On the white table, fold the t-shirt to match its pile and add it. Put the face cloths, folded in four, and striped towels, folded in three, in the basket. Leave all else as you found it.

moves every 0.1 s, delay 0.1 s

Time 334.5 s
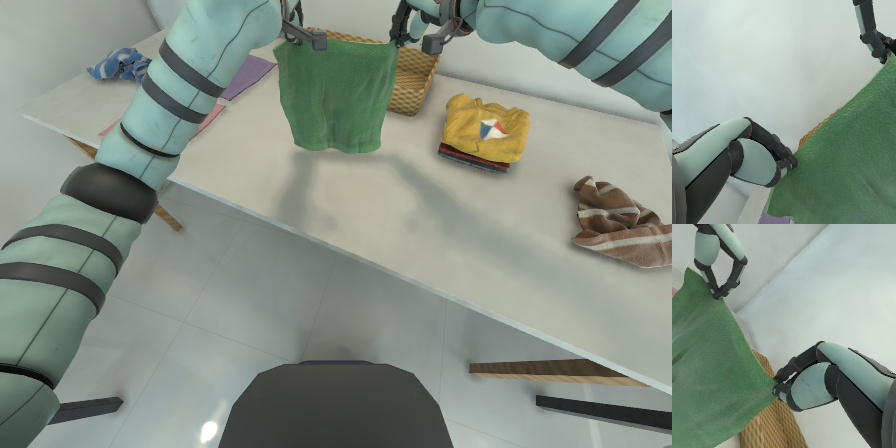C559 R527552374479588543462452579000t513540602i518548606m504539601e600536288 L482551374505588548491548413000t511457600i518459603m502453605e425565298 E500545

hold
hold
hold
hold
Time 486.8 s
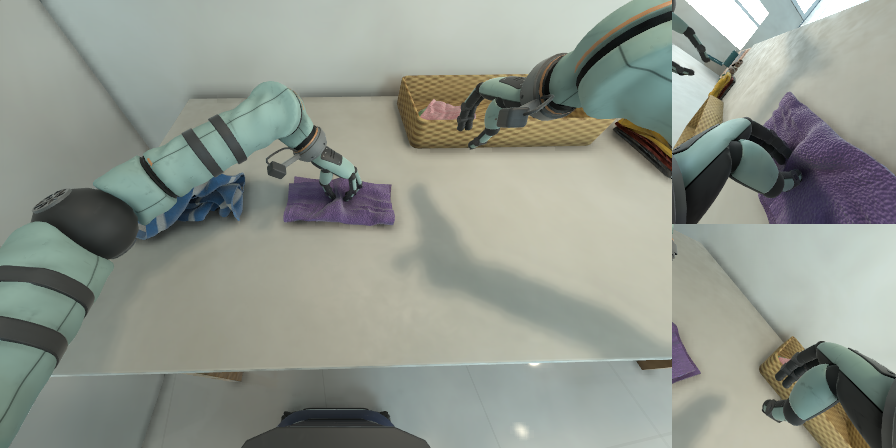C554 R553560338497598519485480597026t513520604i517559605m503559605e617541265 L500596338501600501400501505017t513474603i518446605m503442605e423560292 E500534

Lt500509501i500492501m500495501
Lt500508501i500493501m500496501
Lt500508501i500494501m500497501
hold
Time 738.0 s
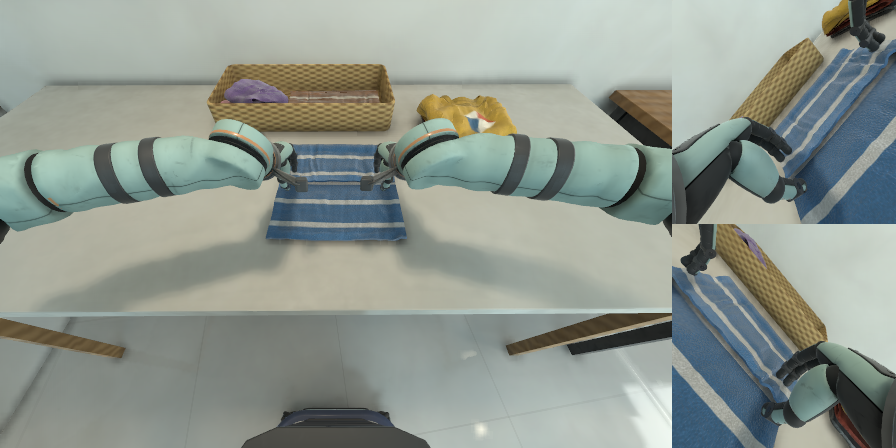C554 R523589343499598517491483598033t512517604i518562605m503562605e596544284 L474589344503598518488518402033t512483604i518438605m503438605e400545284 E500534

R502493478496502500500i500499500m500499500 L499492478496498501500t500499500
R502495477496502499500 L499495478496498500500
R502497477497501499500t501501500 L500497478497498500500i500501500
R502498478498501500500 L500498477497498501500
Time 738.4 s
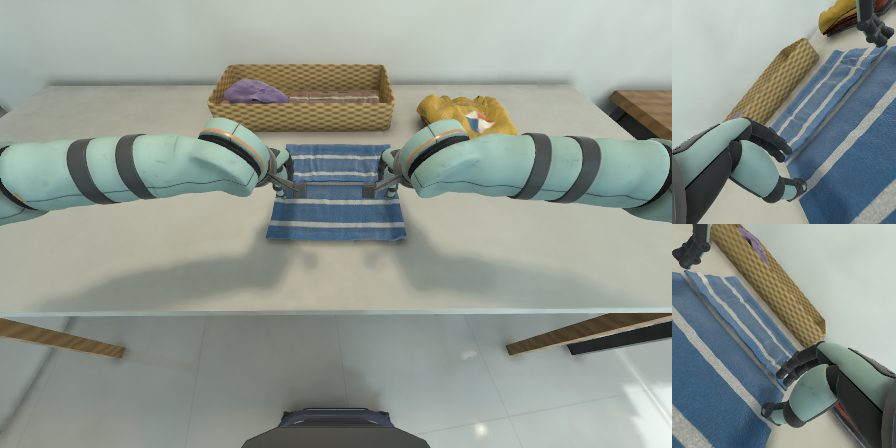C554 R523588334500599513493487599032t512517604i518561605m503561605e598541283 L474588334502599513491513401032t512483604i518439605m503438605e399542283 E500534

R502499478498501500500t501500500 L499499477
R502500476497501500500t500501500 L499499478498499500500m500501500
R502499476e503493497 L500500478497499500500
R502500479498501499500 L500500479
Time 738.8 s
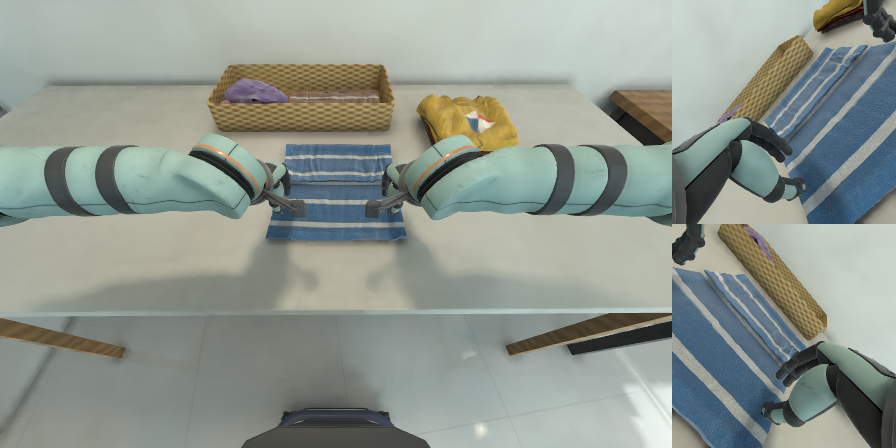C554 R524588324499600509495491599031t513517604i518561605m503561605e600539281 L473588325501600509493510401031t512483604i518439605m503439605e397540282 E500534

R501500482498501500500i500499500 L500500482499499500500
R500501486498501500500m500499500 L500501487498499500500
R500500490 L500500491
L500499495
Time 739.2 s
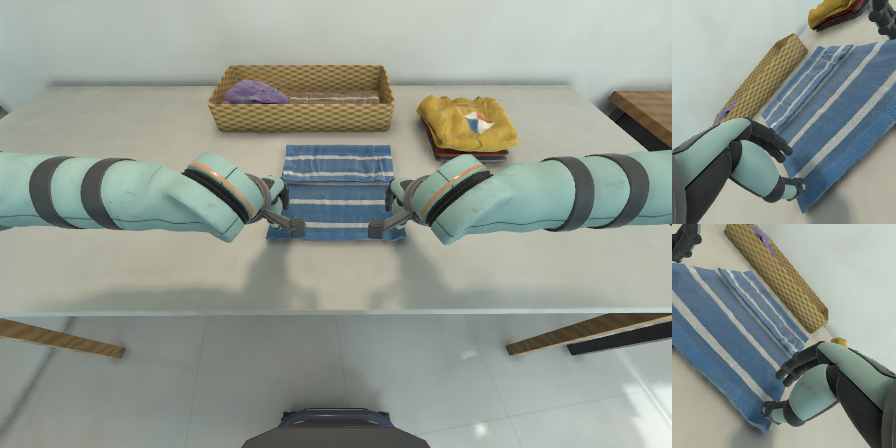C554 R525589317500600507496493600030t513518604i518561605m503561605e600538281 L473589318501600507494507400031t512483604i518439605m503439605e397540282 E500534

L500499497
hold
R500499498
hold
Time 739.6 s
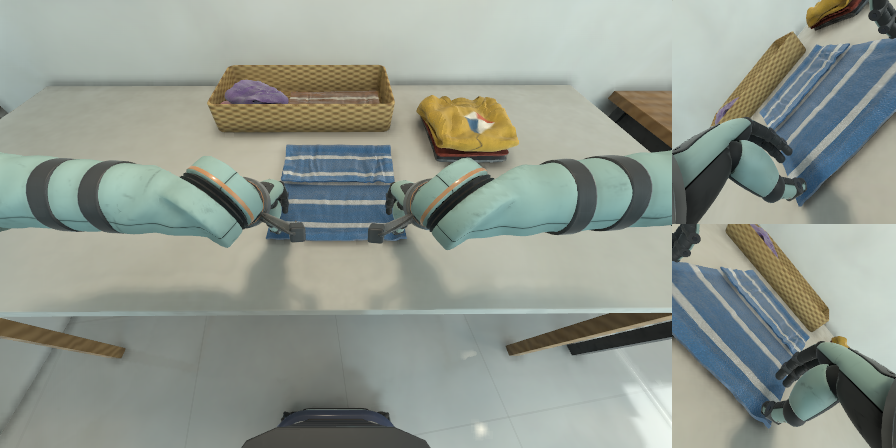C554 R525589316500600507496493600030t513518604i518560605m503560605e600538281 L473589317500600507494507400031t512483604i518439605m503439605e397540282 E500534

hold
R500500499 L500500499
R501503498 L500503498
R501507497 L500507497
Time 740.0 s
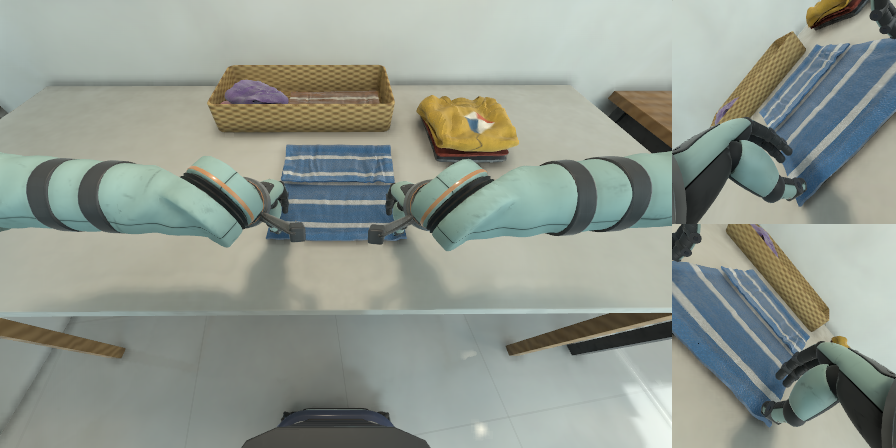C554 R525590316500600507496493600030t513518604i518560605m503560605e600538281 L473589317500600507494507400031t512483604i518439605m503439605e397540282 E500534

R501509497 L500509496
R501510497 L500509496
R501509497 L500509496
R501507497500501500500 L499508496
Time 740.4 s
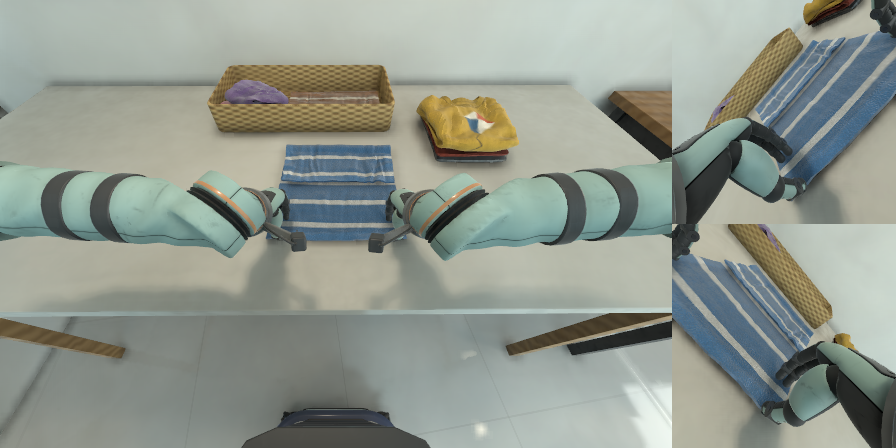C554 R526594315500600507496493600030t513518604i518560605m503560605e601541281 L473594316500600507494507400031t512483604i518439605m503439605e397543282 E500534

R501504498 L500504497
L500501498
R500500499
hold
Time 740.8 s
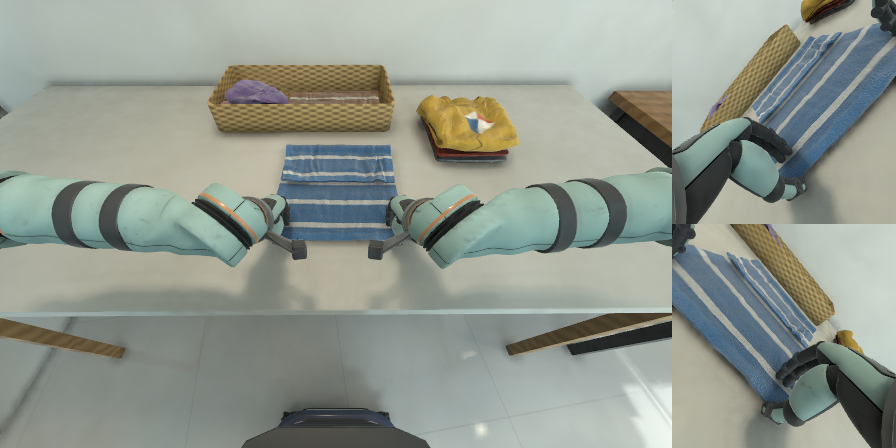C554 R526596315500600507497493600030t513518604i518560605m503560605e601542281 L473596315500600507494507400031t512483604i518439605m503439605e397544282 E500534

hold
hold
R500499499 L500500499
R500500499
R500501499 L500500499
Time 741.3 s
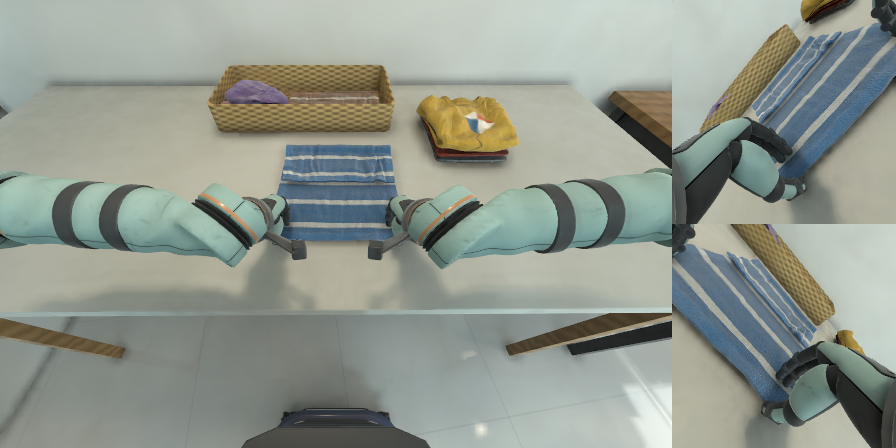C554 R526597315500600507497493600030t513518604i518560605m503560605e601543281 L473597315500600507494507400031t512483604i518439605m503439605e397545282 E500534

R500501499t500502500i500498500m500498500 L500500499t500498500i500502500m500502500
R500501499t500505499i500496499 L500500499t501496500i500503500
R500502499t501511498i500492498m500496499 Lt500498500i500502500
R500501499t501516496i500490497m500494498 L501500500t500496499i500503499m500502499
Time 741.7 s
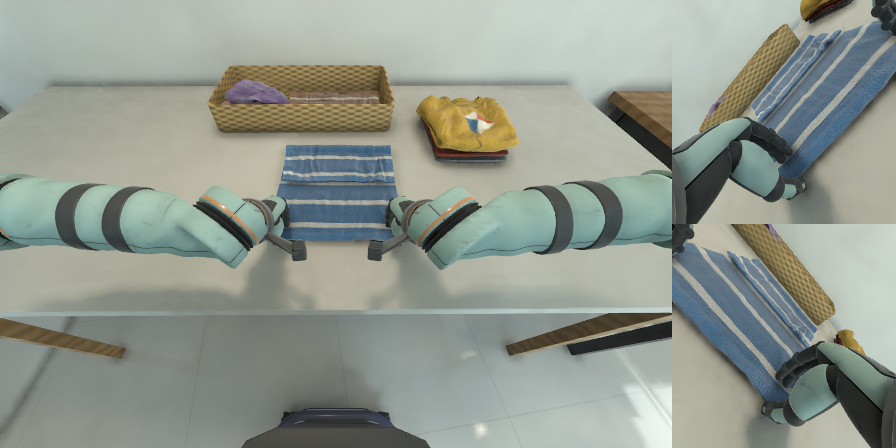C554 R526597315500600507497493600028t513519604i518559605m503559605e601543281 L473597315500600507494507400028t513481604i518441605m503441605e397545283 E500534

Rt501514497i499491498 Lt500498500i500502500m500502500
R500500499m500496500 L500500499t501495499i500504499
R500500499i500496499m500497500 Lt501490498i500507499m500503500
Rt500501500i500498500 Lt501485496i499510497m500505498
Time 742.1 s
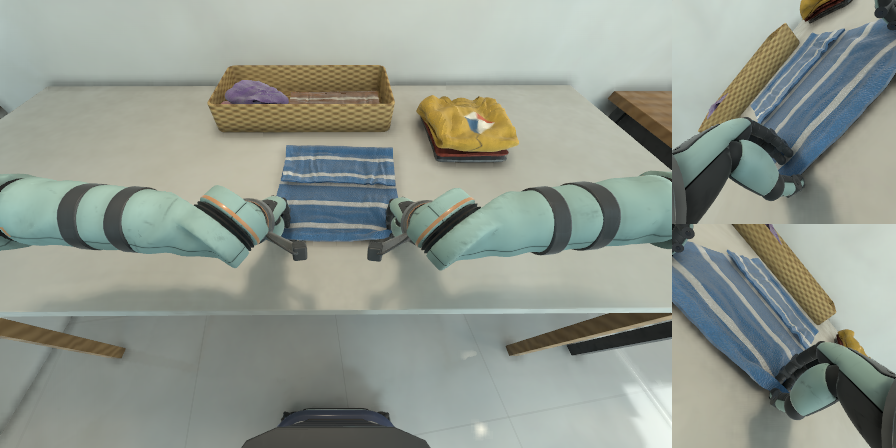C554 R526598315500600507497493600006t514533601i517550603m503553603e600543281 L473598316500600507494507400021t513477604i518444605m504443605e397545283 E500534

R500501499t500498501i500499501m500499501 L500500499i499509498
Rt499497501i500500501 Lt500495499i500504499m500503500
Rt499496501 Lt500502501i500500501m500500501
Rt499497501i500501501 L500500499t500503502
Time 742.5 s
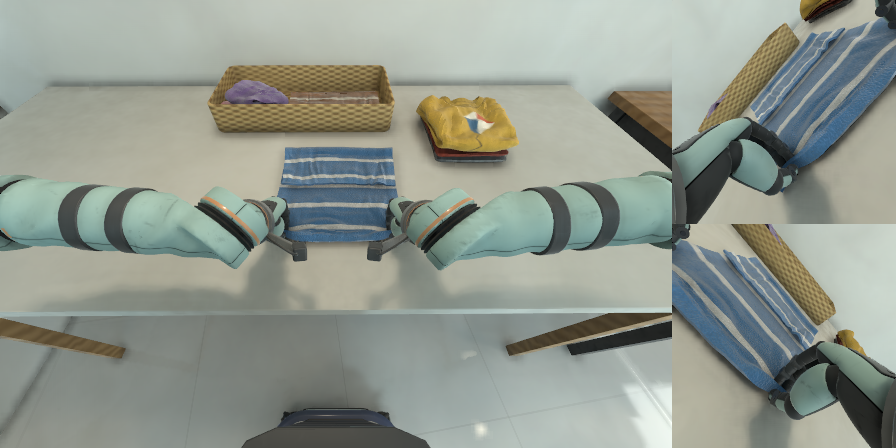C554 R526598315500600507497493600006t514532602i517549604m503552604e600543281 L473598316500600507494507400005t513466601i517451603m504447603e397546283 E500534

Rt500497501i500502501 Lt500504502i500499501m500500501
Rt500497501
Rm500501501 Lt500502501
Rt500498501i500503501 L500501500t500503501i500498501
Rt500496501i501504501m500502501 Lt500504501i500496501m500499501
Ri501505501m500503501 Lt499505501i500495501m500497501
R500501499t500495501i500505501m500503501 L500500499t499506501i501495501
Ri500505501m500504501 Lt499506501i501495501m500497501
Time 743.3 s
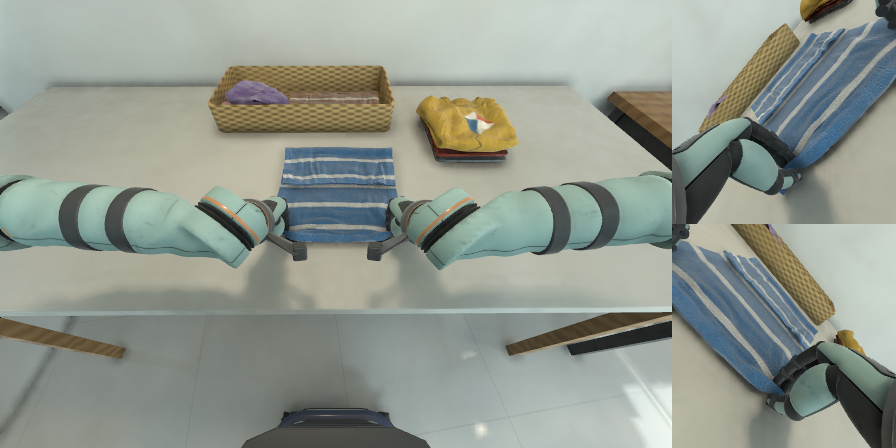C554 R526598315500600507497493600011t513528604i518551604m503552604e600544282 L473598316500600507494507400011t513472604i517449605m504447605e397546283 E500534

Rt500497501i500503501m500502501 Lt500504501i501497501m500499501
Rt500504499i500498499m500499500
Rt501511497i500493498m500497499 Lm500500501
Rt501515495i500491497m500496499
Rt501511496 L500500499t500499500i500502500m500502500
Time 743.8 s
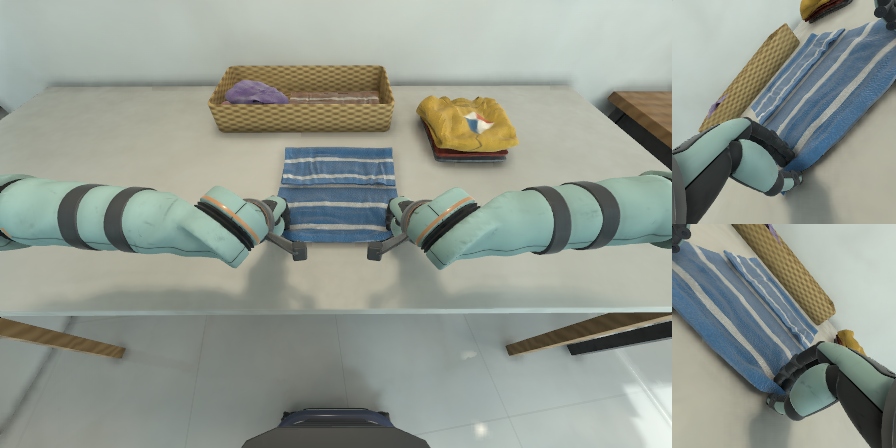C554 R526598315500600507497493600006t513532602i518550604m503552604e600543282 L473597316500600507494507400015t513474605i518446605m504447605e397545283 E500534

Lt500494499i499504499
R500501498i499494498m500497499 L500500499t501488497i499508498m500504499
Lt501483494i499510496m500505498
R500502498t501508497 Lt501488495i500508497
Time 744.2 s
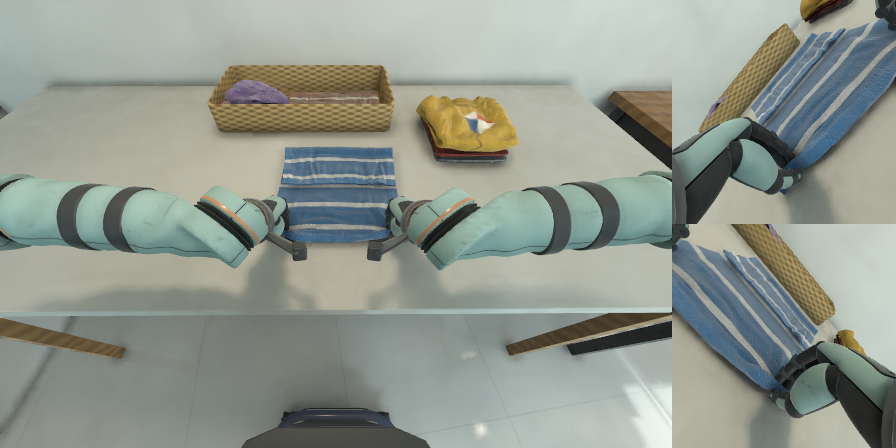C554 R526598315500600507497493600003t514534602i517549604m503551603e600543281 L473597316500600507494507400004t513467603i517451604m504449605e397545283 E500534

Ri500493498m500497500 Lt501494498i500505499
Lt500496499i500504499m500501500
L500500499t500497499i500503499m500500501
Rt501509497 Lt500499500i500502500
Lt500500501i500501500m500499501
Lt500499500i500502500
R500503499i500493498m501497499 Lt501493498i500505499m500502500
Lt501490496i500507497m500503499
